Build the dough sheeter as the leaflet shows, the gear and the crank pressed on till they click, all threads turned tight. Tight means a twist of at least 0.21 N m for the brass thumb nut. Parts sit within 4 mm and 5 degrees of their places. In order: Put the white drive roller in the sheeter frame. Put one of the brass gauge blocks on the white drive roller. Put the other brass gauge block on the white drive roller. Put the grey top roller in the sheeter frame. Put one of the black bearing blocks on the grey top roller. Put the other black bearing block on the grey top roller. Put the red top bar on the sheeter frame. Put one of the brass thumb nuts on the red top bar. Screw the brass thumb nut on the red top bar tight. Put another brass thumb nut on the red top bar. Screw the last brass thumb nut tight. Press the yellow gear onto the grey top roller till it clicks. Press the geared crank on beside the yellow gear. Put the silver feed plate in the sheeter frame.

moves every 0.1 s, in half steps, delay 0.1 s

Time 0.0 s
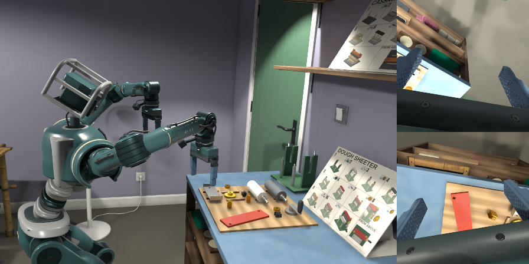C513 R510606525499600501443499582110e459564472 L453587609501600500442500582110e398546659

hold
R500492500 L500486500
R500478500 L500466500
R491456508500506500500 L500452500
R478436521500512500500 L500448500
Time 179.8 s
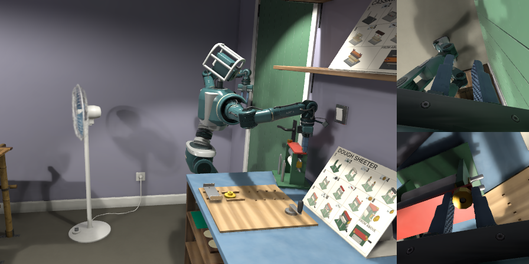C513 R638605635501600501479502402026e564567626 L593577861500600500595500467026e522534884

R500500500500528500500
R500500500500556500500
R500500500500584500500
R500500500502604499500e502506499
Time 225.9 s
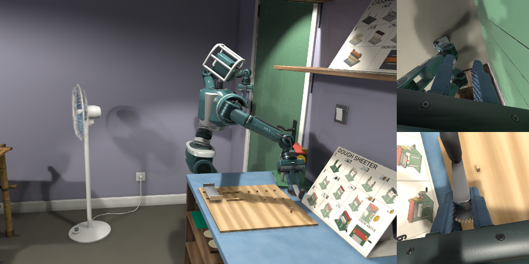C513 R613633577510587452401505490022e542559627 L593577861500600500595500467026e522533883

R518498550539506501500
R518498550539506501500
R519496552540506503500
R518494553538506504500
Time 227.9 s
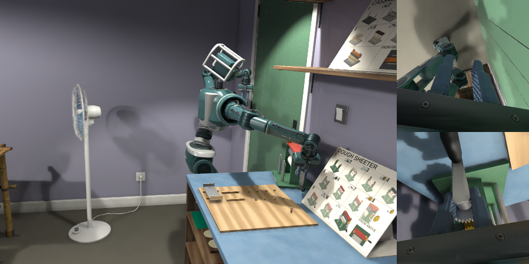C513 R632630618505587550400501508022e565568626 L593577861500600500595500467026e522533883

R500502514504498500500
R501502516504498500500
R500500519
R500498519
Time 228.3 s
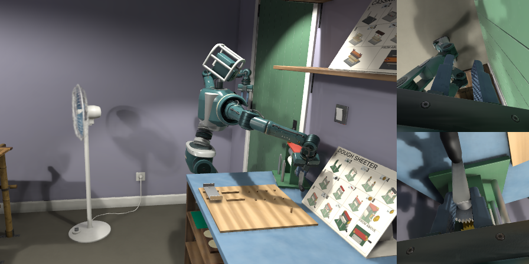C513 R632631621504585552400500508022e565568626 L593577861500600500595500467026e522533883

R501496521
R502498522
R501498516
R501500509
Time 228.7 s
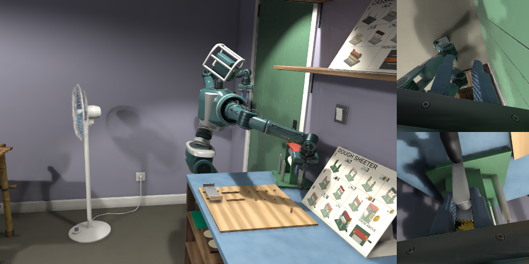C513 R632631625504585552400500508022e563568626 L593577861500600500595500467026e522533883

hold
hold
hold
R500498504
R500500512
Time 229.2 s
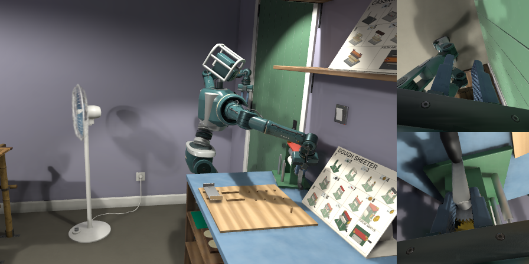C513 R633631626504585552400500508022e563568626 L593577861500600500595500467026e522533883

R501500516
R500502519
R502504518
R502504518
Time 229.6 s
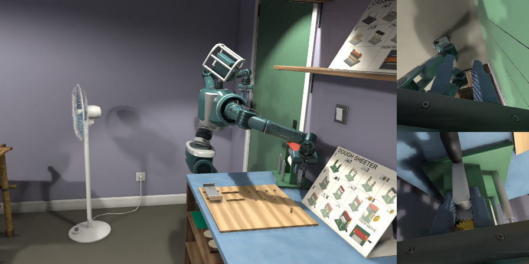C513 R633631627505585552400501508022e562567626 L593577861500600500595500467026e522533883

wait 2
R500504519
R501506521
R504506524
R504506528
hold
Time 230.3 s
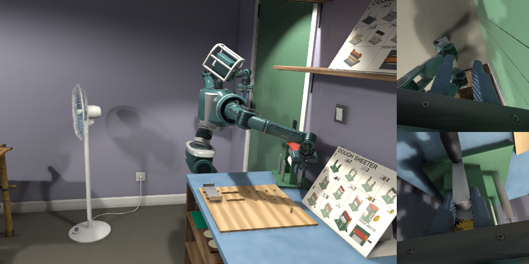C513 R633631628505586551400501509022e561567626 L593577861500600500595500467026e522533883

R504508528
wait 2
R503506527
R502506522
R503504515
R501504509
R500502500
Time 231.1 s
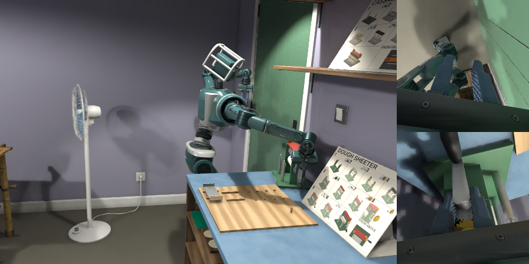C513 R633631628505586551400501509022e561567626 L593577861500600500595500467026e522533883

R500500493
R499500491
R498500489
hold
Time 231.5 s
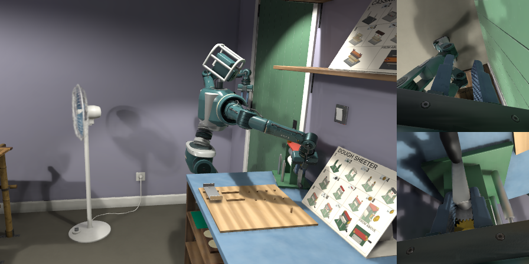C513 R633631627504585552400500508022e563568626 L593577862500600500595500467026e522533883

hold
R500500496
R500500500500500500510
R498500501
hold
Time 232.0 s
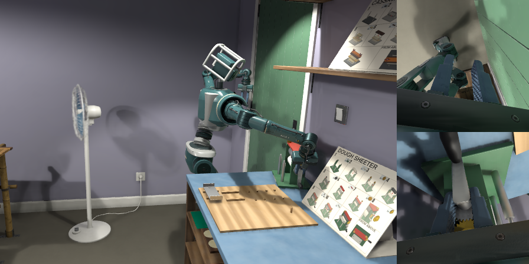C513 R633631627504585552400500508028e562567626 L593577861500600500595500467026e522533883

R501500502
R502498499
R499486491
R494470480500502500500
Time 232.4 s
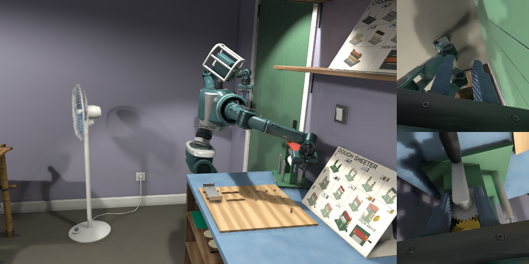C513 R633631627504585552400500508032e562567626 L593577861500600500595500467026e522533883

R481458463495512503500e476500496
R466458451488522508500
R455472453485530510500
R451492458483534511500
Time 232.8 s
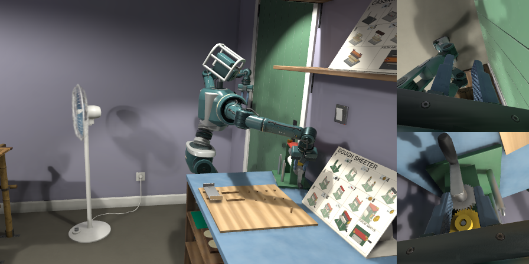C513 R628622619507588547402498518032e555566625 L593577861500600500595500467026e522533883

R450500463483534511500
R449502466483534511500
R449502466483534511500
R449504466483534511500
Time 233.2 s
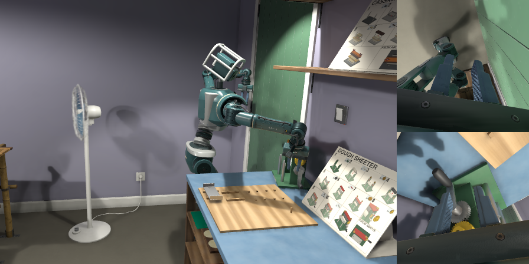C513 R617622611510594534410494543032e544563626 L593577861500600500595500467026e522533883

R449504466483534511500
R447502465485534510500
R447502465486534511500
R447502465484534513500
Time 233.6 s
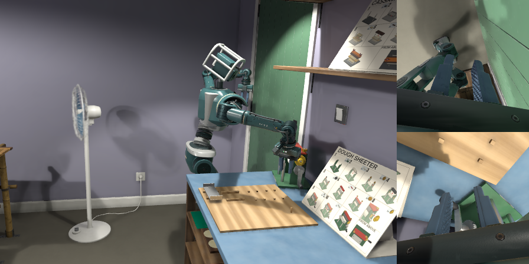C513 R606623604509598520424494565032e535559628 L593577861500600500595500467026e522533883

R448502467483534511500
R448502467483534511500
R448504467483534511500
R451508468484532513500
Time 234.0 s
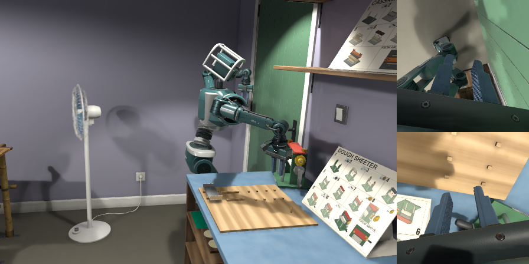C513 R595624597504600507443497582032e529554631 L593577861500600500595500467026e522533883

R465522480488522508500
R482532490495512503500
R495522496
R499508498
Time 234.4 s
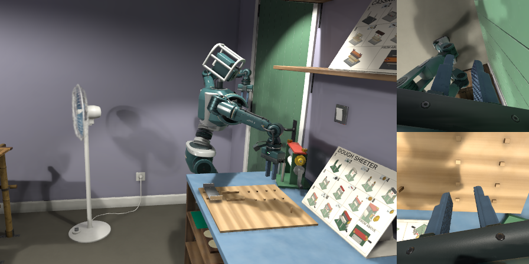C513 R589628593500600500456500590032e528554631 L593577861500600500595500467026e522533883

hold
hold
B499500499
B494499489
B485498472
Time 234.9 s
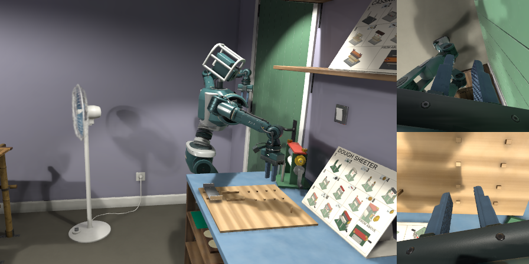C513 R588629593500600500456500590032e526554631 L593577861500600500594500467026e522533883

B475497454
B468496443
B465496438
B467496442
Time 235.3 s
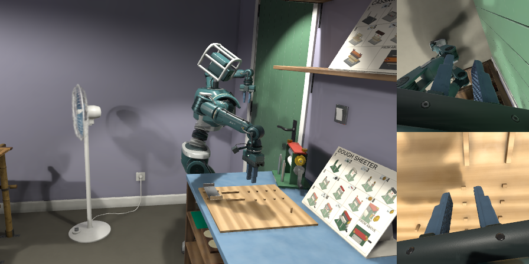C513 R555629583500600500468500595032e495554630 L596577848500600500589500454026e530533879

B474497452
B484498469
hold
hold
